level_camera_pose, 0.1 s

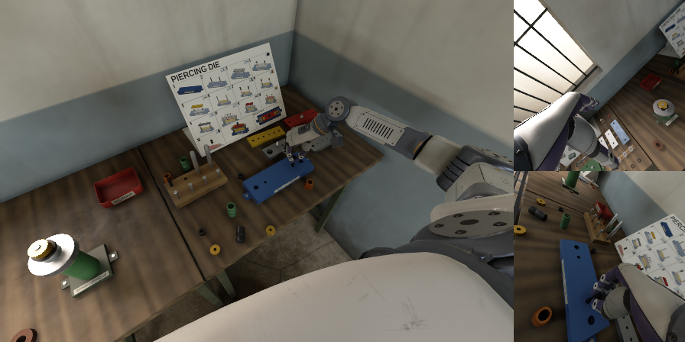R 130 589 497, -1 100 -1, -100 -1 9, 1, tips 15 37 124, 24 53 125, 6 53 125, -10 41 60, -21 40 54. L -595 132 -3, 0 100 0, 41 0 -91, 96, tips 15 12 123, 21 -106 124, 4 -106 125, -13 -107 122, -28 -104 102. Base. Head -24 53. Camera 1512, 0 80 60, 100 0 0
R532647374499600499400499509001t500500500i500500500m500500500r500500500l500500500 L351533249500600500541500409096t500500500i500500500m500500500r500500500l500500500 B500500500 E500500

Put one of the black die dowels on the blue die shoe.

R533649374499600499400499509000t499505499i499498499m500496498l500501499
